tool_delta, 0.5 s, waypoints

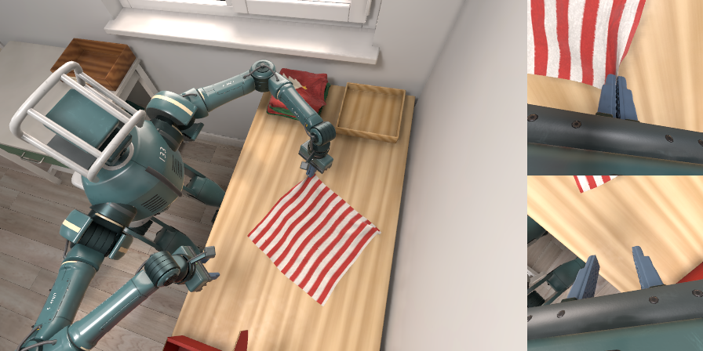R -279 862 131, 21 97 15, 61 -1 -79, 46. L 27 998 475, -19 97 -16, -67 -1 74, 2. Base. Camera 1045, -13 89 43, 99 14 0

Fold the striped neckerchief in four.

R550477544503500493500 L500500500500500500498 B500500500
